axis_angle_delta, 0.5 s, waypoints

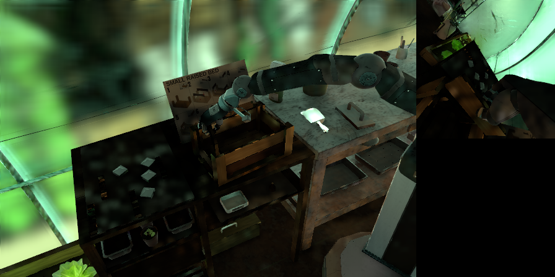R 431 -677 211, -21 -31 -93, 83 -56 0, 7, tips 15 36 124, 24 57 125, 6 58 125. Base. Camera 1053 21 908, -51 -60 -62, -70 71 -10

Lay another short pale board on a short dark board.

position: 1.2 -0.7 -0.3; rotation: -0.65 0.35 0.68 16.0; gripper: 0.0; thumb: 0.2 1.7 -0.6; index: -0.2 -0.9 -0.3; middle: -0.1 -0.7 -0.3
base: 0.0 0.0 0.0
